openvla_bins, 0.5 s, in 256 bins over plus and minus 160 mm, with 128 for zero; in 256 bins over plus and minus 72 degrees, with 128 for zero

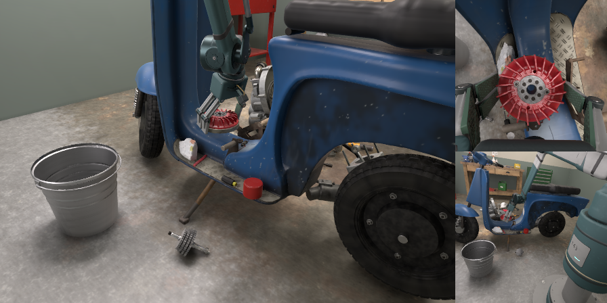R -29 -112 1184, -19 68 71, 80 -30 51, 144. Camera 617, 2 -88 -47

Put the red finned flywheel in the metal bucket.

46 140 99 129 142 120 208
